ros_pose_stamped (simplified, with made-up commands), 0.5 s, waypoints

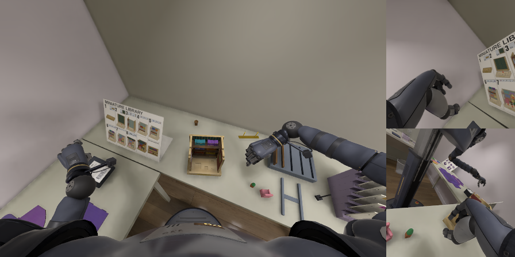R 368 -273 144, -15 24 -96, -35 89 28, 13, tips 15 27 124, 15 67 125, 7 44 74, -10 40 66, -22 39 60. L 400 478 220, 54 45 -71, -54 -45 -71, 28, tips 14 -18 124, 15 -76 126, 6 -44 74, -10 -40 66, -21 -39 60. Base. Head 0 52. Camera 125 0 722, 61 0 -79, 0 -100 0
right_pose: {position: {x: 0.3681, y: -0.2732, z: 0.1440}, orientation: {x: 0.190, y: -0.971, z: -0.135, w: 0.052}}
right_gripper: {position: 0.0128}
right_thumb: {thumb_x: 0.0152, thumb_y: 0.0273, thumb_z: 0.1245}
right_index: {index_x: 0.0149, index_y: 0.0666, index_z: 0.1252}
right_middle: {middle_x: 0.0066, middle_y: 0.0436, middle_z: 0.0739}
right_ring: {ring_x: -0.0099, ring_y: 0.0399, ring_z: 0.0661}
right_little: {little_x: -0.0216, little_y: 0.0391, little_z: 0.0597}
left_pose: {position: {x: 0.3996, y: 0.4778, z: 0.2197}, orientation: {x: -0.837, y: 0.392, z: -0.161, w: 0.346}}
left_gripper: {position: 0.0275}
left_thumb: {thumb_x: 0.0144, thumb_y: -0.0176, thumb_z: 0.1244}
left_index: {index_x: 0.0149, index_y: -0.0764, index_z: 0.1257}
left_middle: {middle_x: 0.0063, middle_y: -0.0438, middle_z: 0.0738}
left_ring: {ring_x: -0.0099, ring_y: -0.0403, ring_z: 0.0659}
left_little: {little_x: -0.0212, little_y: -0.0388, little_z: 0.0599}
base: {forward: 0.0000, left: 0.0000, turn_left: 0.000}
head: {pan: 0.003, tilt: 0.909}

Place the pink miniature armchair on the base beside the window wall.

right_pose: {position: {x: 0.3110, y: -0.3186, z: 0.1134}, orientation: {x: 0.462, y: -0.869, z: -0.137, w: 0.115}}
right_thumb: {thumb_x: 0.0154, thumb_y: 0.0272, thumb_z: 0.1245}
right_index: {index_x: 0.0147, index_y: 0.0667, index_z: 0.1251}
right_middle: {middle_x: 0.0066, middle_y: 0.0436, middle_z: 0.0740}
right_little: {little_x: -0.0214, little_y: 0.0392, little_z: 0.0598}
left_pose: {position: {x: 0.3996, y: 0.4779, z: 0.2199}, orientation: {x: -0.837, y: 0.392, z: -0.162, w: 0.346}}
left_gripper: {position: 0.0273}
left_thumb: {thumb_x: 0.0145, thumb_y: -0.0176, thumb_z: 0.1244}
left_index: {index_x: 0.0153, index_y: -0.0759, index_z: 0.1257}
left_middle: {middle_x: 0.0063, middle_y: -0.0440, middle_z: 0.0735}
left_ring: {ring_x: -0.0099, ring_y: -0.0404, ring_z: 0.0659}
left_little: {little_x: -0.0209, little_y: -0.0387, little_z: 0.0599}
